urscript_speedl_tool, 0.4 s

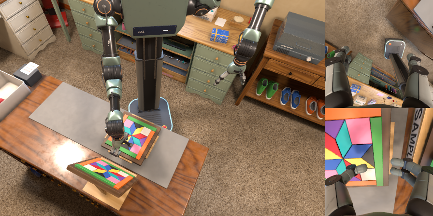R -163 1114 447, 0 100 0, -44 0 -90, 47, tips 0 -33 130, 12 31 131, -12 32 131. L 404 858 723, 0 100 0, -99 0 -16, 126, tips 0 75 145, 12 -74 147, -12 -74 147. Base. Camera 2084, 5 84 54, 100 -6 0

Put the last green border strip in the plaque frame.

speedl(in_tool([-0.139, -0.050, -0.143, 0.00, 0.00, 0.00]), a=5) # right
rq_move(77) # right
set_thumb([0.000, -0.055, 0.041]) # right
set_index([0.000, 0.053, 0.040]) # right
set_middle([0.000, 0.052, 0.039]) # right
speedl(in_tool([0.000, -0.001, 0.000, 0.00, 0.00, 0.00]), a=5) # left
rq_move(0) # left
set_thumb([0.000, 0.000, 0.000]) # left
set_index([0.000, 0.000, 0.000]) # left
set_middle([0.000, 0.000, 0.000]) # left
set_base([0.000, 0.000, 0.000])
